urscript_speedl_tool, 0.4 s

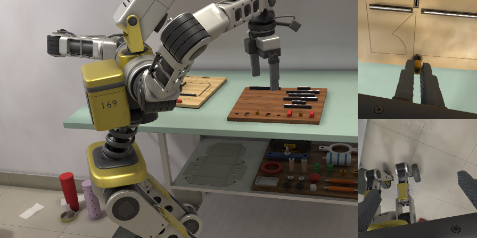R 169 485 1272, 0 100 0, 26 0 -97, 110. L -314 754 2029, 0 100 0, 82 0 -57, 10. Base. Camera 811, -5 41 91, 99 12 0

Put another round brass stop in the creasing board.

speedl(in_tool([0.000, 0.000, 0.000, 0.00, 0.00, 0.00]), a=5) # right
rq_move(0) # right
speedl(in_tool([0.000, 0.000, 0.032, 0.00, 0.00, 0.00]), a=5) # left
rq_move(254) # left
set_base([0.000, 0.000, 0.000])
